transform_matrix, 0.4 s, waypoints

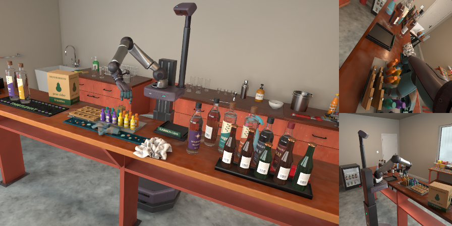R 504 -43 158, 1 0 -100, 30 96 1, 45, tips 15 6 124, 15 88 126, 6 44 74, -10 40 67, -22 39 60. Base. Camera 1827 760 674, -88 -32 -35, -37 92 9
matrix: -0.955 0.296 0.011 0.504 0.296 0.955 0.002 -0.043 -0.010 0.005 -1.000 0.158; gripper: 0.045; thumb: 0.015 0.006 0.124; index: 0.015 0.088 0.126; middle: 0.006 0.044 0.074; ring: -0.010 0.040 0.067; little: -0.022 0.039 0.060
base: 0.000 0.000 0.000

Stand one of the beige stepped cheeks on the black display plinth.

matrix: -1.000 0.013 0.001 0.462 0.013 1.000 -0.001 -0.107 -0.001 -0.001 -1.000 0.136; thumb: 0.015 0.005 0.124; middle: 0.006 0.044 0.075; little: -0.021 0.039 0.060
